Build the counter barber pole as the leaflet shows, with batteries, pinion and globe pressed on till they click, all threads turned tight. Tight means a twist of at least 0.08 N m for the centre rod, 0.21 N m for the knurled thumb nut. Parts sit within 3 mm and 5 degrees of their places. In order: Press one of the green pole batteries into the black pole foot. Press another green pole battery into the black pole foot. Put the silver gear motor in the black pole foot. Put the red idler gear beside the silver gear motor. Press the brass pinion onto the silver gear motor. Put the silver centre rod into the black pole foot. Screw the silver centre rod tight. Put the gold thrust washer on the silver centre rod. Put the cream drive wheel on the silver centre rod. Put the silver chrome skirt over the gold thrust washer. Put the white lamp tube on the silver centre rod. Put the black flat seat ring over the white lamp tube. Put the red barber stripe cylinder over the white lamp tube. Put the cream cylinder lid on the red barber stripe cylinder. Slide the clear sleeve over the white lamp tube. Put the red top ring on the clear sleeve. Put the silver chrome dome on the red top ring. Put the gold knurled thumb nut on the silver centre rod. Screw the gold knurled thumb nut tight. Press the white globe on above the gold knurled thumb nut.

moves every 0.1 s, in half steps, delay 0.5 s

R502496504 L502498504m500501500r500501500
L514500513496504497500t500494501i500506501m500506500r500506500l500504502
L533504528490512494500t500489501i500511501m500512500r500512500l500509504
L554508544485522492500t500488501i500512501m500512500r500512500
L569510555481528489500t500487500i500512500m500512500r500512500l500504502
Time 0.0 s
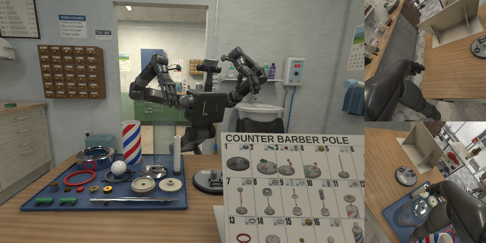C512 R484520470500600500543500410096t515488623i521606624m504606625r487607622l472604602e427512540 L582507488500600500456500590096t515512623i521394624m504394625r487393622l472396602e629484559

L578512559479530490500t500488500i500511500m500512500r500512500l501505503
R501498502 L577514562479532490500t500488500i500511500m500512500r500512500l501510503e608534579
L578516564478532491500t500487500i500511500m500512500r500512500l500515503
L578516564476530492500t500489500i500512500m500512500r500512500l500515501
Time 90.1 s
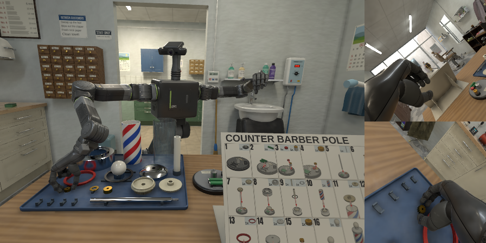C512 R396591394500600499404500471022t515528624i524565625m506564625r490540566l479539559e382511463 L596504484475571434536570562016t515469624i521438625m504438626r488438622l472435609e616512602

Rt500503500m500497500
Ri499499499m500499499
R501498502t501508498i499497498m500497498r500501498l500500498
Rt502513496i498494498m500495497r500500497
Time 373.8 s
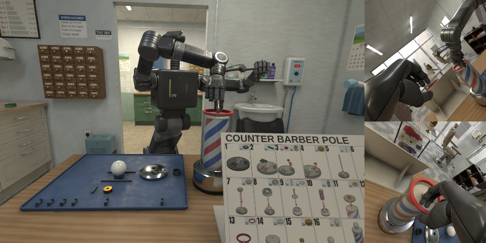C512 R535521425498600491477491403018t515530624i523563625m506563625r490540563l478539557e463459456 L596489484475571435536570562016t515469624i521438625m504438626r488438622l472435609e616502600

R496452502m501500501
R496450502
R496454500
R498466501
R498480501
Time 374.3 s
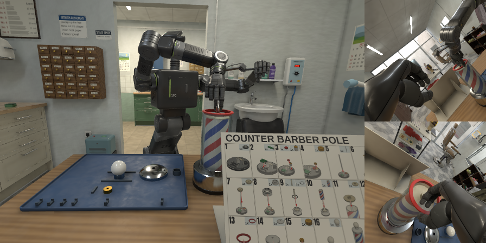C512 R535518424498600491477491403018t515530624i523563625m506564625r490540565l479539559e463458457 L596489483475571435536570562016t515469624i521438625m504438626r488438622l472435609e616502600

R498492501
hold
hold
Rt500498501i501504501
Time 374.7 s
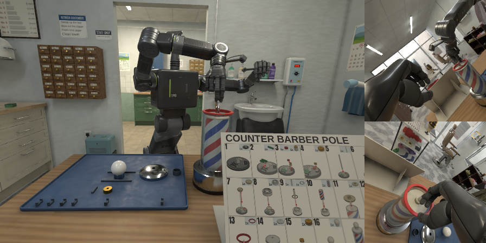C512 R535510425498600491477491403018t515530624i523563625m507564626r490540566l479539559e462455458 L596489484475571435536570562016t515469624i521438625m504438626r488438622l472435609e616502600

Rt500483503i501522501m500511501r500499505l500500502
Rt500459498i500541496m499535498r499509529l501499515
Rt500444486i498554485m498554489r495546548l497519540
Rt498452482i497545482m497552483r495577538l492561539
Rt498472484i497526486r499575512l489582511
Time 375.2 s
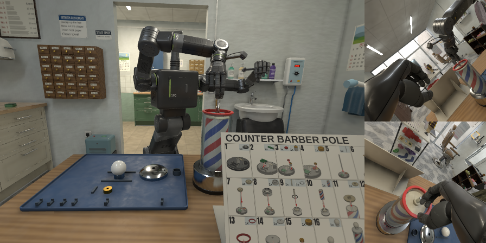C512 R535508425498600491477491403019t515530625i524563626m507564626r490540566l479539559e462454458 L596489484475571435536570562016t515469624i521438625m504438626r488438622l472435609e616502600

Rt501489491i499511492m499515491r501545493l493564488
Rt502496495m500506496r503518492l499528483
Rr501510494l501509491
R480498501499496498500t500503503i500496504m500495504r500499503l503498502
